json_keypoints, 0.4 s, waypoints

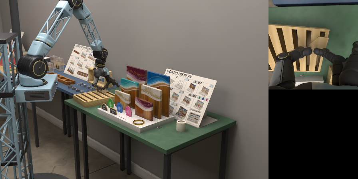R 473 426 61, 2 2 -100, 87 49 3, 3, tips 0 -16 158, 30 124 157, 0 11 160, -30 124 157. Base. Camera 459 -2060 812, 10 95 -29, 99 -10 0
{"arm": {"points": [470.0, 423.8, 181.0, 462.6, 420.5, 60.7, 482.7, 431.9, 61.4], "thumb": [0.0, -15.7, 158.0], "index": [30.3, 124.3, 157.0], "middle": [0.0, 10.8, 159.8], "ring": [-30.3, 124.3, 156.8]}, "base": [0.0, 0.0, 0.000]}

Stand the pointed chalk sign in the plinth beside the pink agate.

{"arm": {"points": [472.5, 424.9, 186.6, 452.2, 408.2, 65.8, 497.0, 447.1, 67.5], "thumb": [0.0, -33.6, 158.8], "index": [30.3, 124.4, 156.7], "middle": [0.0, 31.4, 159.8], "ring": [-30.3, 124.1, 156.7]}}
